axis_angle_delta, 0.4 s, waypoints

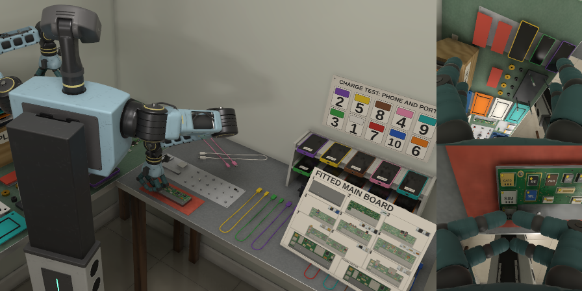R 300 -140 864, -8 3 -100, -35 -94 0, 5, tips 19 -10 110, 19 11 109, -19 8 109, -19 -8 109. L 418 320 1177, 0 0 -100, 0 -100 0, 112, tips 19 66 131, 19 -66 131, -19 -66 131, -19 66 131. Base. Camera -1015 -670 1982, 83 18 -53, 25 -96 7

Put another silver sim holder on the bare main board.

right position: 0.0 0.0 -0.2; rotation: 0.66 -0.71 -0.24 0.1; gripper: 1.0; thumb: 0.0 -0.3 0.0; index: 0.0 0.3 0.0; middle: 0.0 0.3 0.0; ring: 0.0 -0.3 0.0
left position: 0.0 0.0 0.0
base: 0.0 0.0 0.0
